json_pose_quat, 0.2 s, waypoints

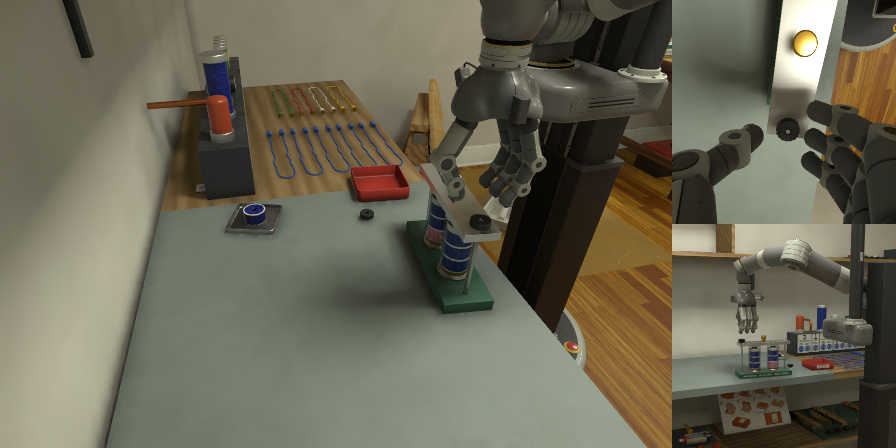R 444 406 232, 0 0 -100, -100 2 0, 41, tips 0 -33 176, 30 31 178, 0 31 178, -30 31 178. Base. Camera 781 907 548, -19 -81 -56, -97 23 -1
{"arm": {"position": [0.444, 0.406, 0.232], "rotation": [0.000, -0.698, 0.716, -0.002], "gripper": 0.041, "thumb": [0.000, -0.033, 0.176], "index": [0.030, 0.031, 0.178], "middle": [0.000, 0.031, 0.178], "ring": [-0.030, 0.031, 0.178]}, "base": [0.000, 0.000, 0.000]}

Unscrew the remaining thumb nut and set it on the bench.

{"arm": {"position": [0.441, 0.422, 0.207], "rotation": [-0.001, -0.619, 0.785, 0.000], "gripper": 0.042, "thumb": [0.000, -0.034, 0.176], "middle": [0.000, 0.032, 0.178]}}
